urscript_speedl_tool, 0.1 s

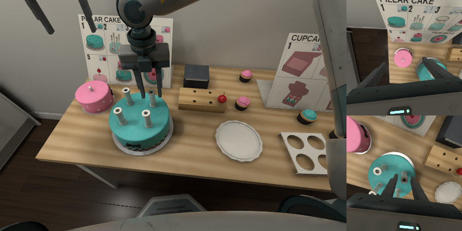R -75 377 367, 0 100 0, 100 0 8, 46. L -338 236 528, 0 100 0, 100 0 8, 128. Camera 540, 0 81 59, 100 0 0

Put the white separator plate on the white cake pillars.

speedl(in_tool([-0.008, -0.001, -0.092, 0.00, 0.00, 0.00]), a=5) # right
rq_move(164) # right
speedl(in_tool([0.005, -0.001, 0.017, 0.06, 0.07, -0.17]), a=5) # left
rq_move(0) # left
